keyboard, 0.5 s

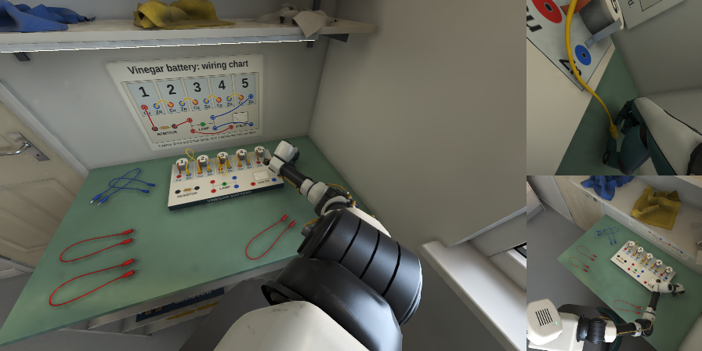R 169 627 688, 48 88 4, -8 0 100, 14, tips 17 27 107, 18 67 108, 6 44 74, -10 40 66, -21 39 60. Base. Head -50 45. Camera 1483, 1 72 70, 100 -1 0

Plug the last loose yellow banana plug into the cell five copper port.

> a1 f3 w1 x5 thumb 0 5 0 index 0 -5 0
